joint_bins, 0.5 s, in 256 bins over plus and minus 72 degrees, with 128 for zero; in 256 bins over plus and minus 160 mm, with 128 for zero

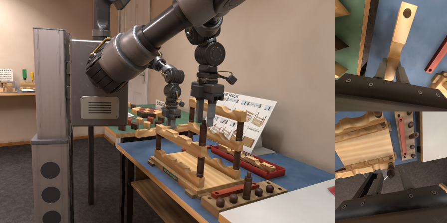R joints 135 39 -117 141 -65 23 -8, 368 -254 253, 0 0 -100, 27 -96 0, 44. L joints 101 49 -118 126 -70 -6 5, 412 321 69, 1 0 -100, 36 -93 1, 24. Torso joints 664. Base. Camera 44 -1050 439, 24 95 -19, 97 -24 5

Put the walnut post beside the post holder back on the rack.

127 135 116 103 119 128 92 102 158 136 125 144 122 150 187 0 128 128 128 128
